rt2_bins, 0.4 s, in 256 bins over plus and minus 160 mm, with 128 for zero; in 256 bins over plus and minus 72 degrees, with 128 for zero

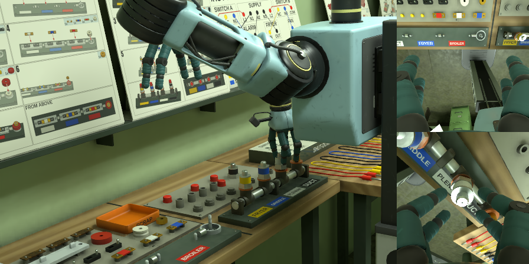R 348 -248 103, -5 -6 -100, 78 -62 0, 40, tips 18 -28 131, 19 28 131, -19 27 131, -19 -27 131. L 359 202 388, 0 0 -100, 0 -100 0, 112, tips 19 66 131, 19 -66 131, -19 -66 131, -19 66 131. Base. Camera -544 1279 597, 60 -77 -23, -79 -60 -5

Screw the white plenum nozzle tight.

0 139 127 128 128 128 214 164 128 128 128 128 128 128 128 128 128 128 128 128 128 128 128 128 128 128 0 128 128 128 128 128 128 128 128 128 128 128 128 128 128 128
